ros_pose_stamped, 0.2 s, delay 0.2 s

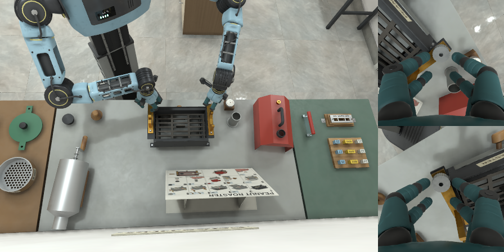R 330 -23 961, 0 -1 -100, 82 57 0, 33, tips 18 -24 131, 19 25 131, -19 23 131, -19 -23 131. L 481 236 971, 0 0 -100, -34 94 0, 33, tips 18 24 131, 19 -25 131, -19 -23 131, -19 23 130. Base. Camera 802 -208 2026, -25 25 -93, 55 83 8
right_pose: {position: {x: 0.3305, y: -0.0225, z: 0.9605}, orientation: {x: 0.463, y: 0.886, z: -0.005, w: 0.004}}
right_gripper: {position: 0.0330}
right_thumb: {thumb_x: 0.0185, thumb_y: -0.0243, thumb_z: 0.1311}
right_index: {index_x: 0.0186, index_y: 0.0249, index_z: 0.1311}
right_middle: {middle_x: -0.0186, middle_y: 0.0234, middle_z: 0.1306}
right_ring: {ring_x: -0.0186, ring_y: -0.0235, ring_z: 0.1308}
left_pose: {position: {x: 0.4805, y: 0.2356, z: 0.9712}, orientation: {x: -0.171, y: 0.985, z: 0.000, w: 0.000}}
left_gripper: {position: 0.0326}
left_thumb: {thumb_x: 0.0185, thumb_y: 0.0242, thumb_z: 0.1308}
left_index: {index_x: 0.0186, index_y: -0.0246, index_z: 0.1308}
left_middle: {middle_x: -0.0186, middle_y: -0.0233, middle_z: 0.1305}
left_ring: {ring_x: -0.0186, ring_y: 0.0235, ring_z: 0.1305}
base: {forward: 0.0000, left: 0.0000, turn_left: 0.000}

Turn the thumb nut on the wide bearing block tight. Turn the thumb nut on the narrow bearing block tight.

right_pose: {position: {x: 0.3388, y: -0.0069, z: 0.9601}, orientation: {x: -0.022, y: 1.000, z: -0.004, w: 0.001}}
right_gripper: {position: 0.0326}
right_thumb: {thumb_x: 0.0185, thumb_y: -0.0243, thumb_z: 0.1312}
right_index: {index_x: 0.0186, index_y: 0.0252, index_z: 0.1313}
right_middle: {middle_x: -0.0186, middle_y: 0.0231, middle_z: 0.1309}
right_ring: {ring_x: -0.0186, ring_y: -0.0236, ring_z: 0.1309}
left_pose: {position: {x: 0.4679, y: 0.2472, z: 0.9704}, orientation: {x: -0.625, y: 0.781, z: 0.000, w: -0.003}}
left_gripper: {position: 0.0322}
left_thumb: {thumb_x: 0.0188, thumb_y: 0.0243, thumb_z: 0.1308}
left_index: {index_x: 0.0186, index_y: -0.0250, index_z: 0.1304}
left_middle: {middle_x: -0.0186, middle_y: -0.0237, middle_z: 0.1305}
left_ring: {ring_x: -0.0186, ring_y: 0.0242, ring_z: 0.1309}
